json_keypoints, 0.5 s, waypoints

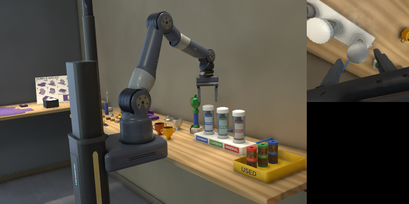R 516 55 224, 0 0 -100, -77 64 0, 72. Base. Camera -582 -1233 503, 51 85 -16, 85 -52 -5
{"arm": {"points": [515.3, 54.6, 344.5, 550.9, 25.7, 224.5, 480.1, 84.0, 224.4]}, "base": [0.0, 0.0, 0.000]}

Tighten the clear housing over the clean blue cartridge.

{"arm": {"points": [471.1, 54.7, 383.9, 523.8, 72.4, 264.2, 419.5, 38.2, 263.6]}, "base": [0.0, -0.2, 0.000]}
